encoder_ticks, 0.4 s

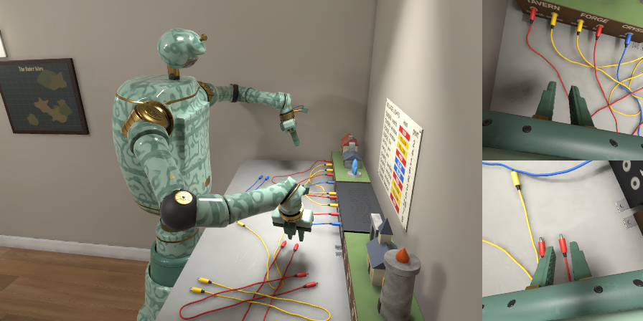R joints 56 49 -64 96 102 -78 -19, 491 -203 58, 9 42 -91, 98 -19 1, 24. L joints 61 78 -60 113 95 -84 59, 469 407 163, 34 -1 -94, -2 -100 0, 21. Torso joints 337. Base. Camera 518 -1057 641, -20 91 -36, 98 20 -5
2688,2608,1315,3141,3208,1162,1832,24,2740,2940,1362,3338,3125,1093,2717,21,337,0,0,2048

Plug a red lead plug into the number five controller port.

2652,2578,1309,3096,3168,1201,1802,24,2740,2940,1362,3339,3125,1093,2718,21,337,0,0,2048
